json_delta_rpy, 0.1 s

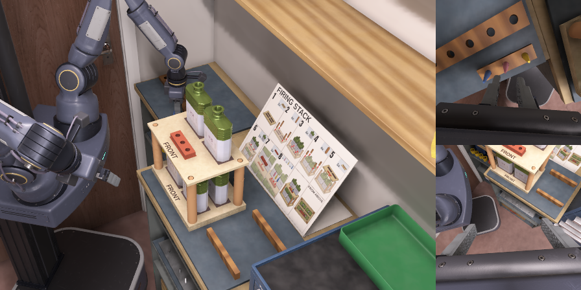R 350 -339 440, 10 54 -84, 98 -18 0, 110. L 365 320 115, 0 0 -100, 14 -99 0, 27. Base. Camera 789 -1114 1300, -14 73 -67, 98 20 1

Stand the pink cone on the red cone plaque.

{"right": {"position": {"x": -0.3, "y": 0.0, "z": 0.1}}, "left": {"position": {"x": 0.5, "y": 1.7, "z": -1.6}}}
